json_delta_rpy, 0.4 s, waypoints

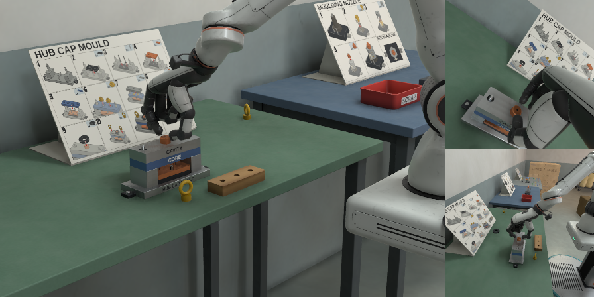R 600 270 105, 5 6 -100, 100 -6 4, 15, tips 24 41 154, 24 92 157, 9 62 105, -14 57 94, -30 56 84. Base. Camera -550 1365 608, 63 -71 -32, -75 -67 -1

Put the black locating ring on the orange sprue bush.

{"arm": {"position": {"x": 36.1, "y": -33.3, "z": 13.3}, "rotation": {"roll": -0.5, "pitch": 0.4, "yaw": -13.7}, "grip": 0.23, "thumb": {"thumb_x": -2.0, "thumb_y": -11.0, "thumb_z": 4.0}, "index": {"index_x": -1.9, "index_y": 10.6, "index_z": 2.2}, "middle": {"middle_x": 0.0, "middle_y": 0.1, "middle_z": 0.2}, "ring": {"ring_x": -0.1, "ring_y": 0.1, "ring_z": 0.3}, "little": {"little_x": 0.2, "little_y": 0.1, "little_z": -0.7}}, "base": {"forward": -0.1, "left": 0.0, "turn_left": 0.0}}
